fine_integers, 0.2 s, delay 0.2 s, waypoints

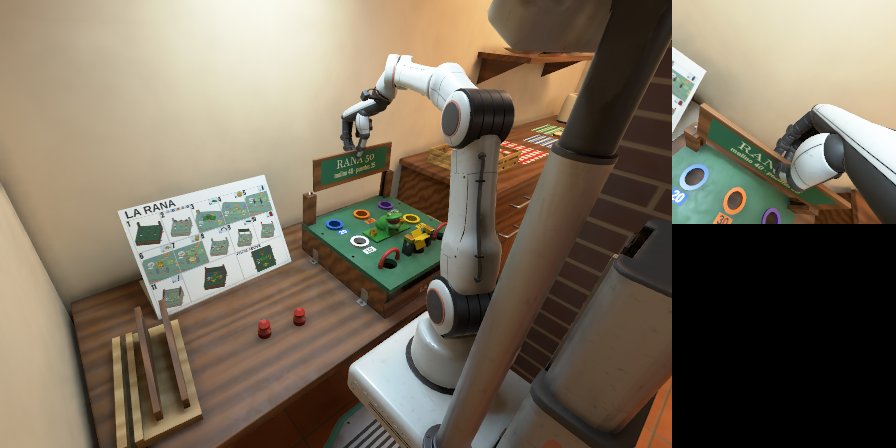R 650 -228 329, -4 0 -100, 100 3 -4, 5, tips 21 52 176, 34 78 178, 8 77 177, -14 61 79, -31 59 72. Base. Camera -142 527 705, 64 -56 -52, -63 -77 5
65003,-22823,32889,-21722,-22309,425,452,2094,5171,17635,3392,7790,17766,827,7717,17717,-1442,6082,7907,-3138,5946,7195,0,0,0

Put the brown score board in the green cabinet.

65003,-22823,31889,-21718,-22305,436,0,2125,7005,17027,3162,6975,17433,818,6757,17287,-1450,5998,7958,-3076,5940,7200,13,30,10
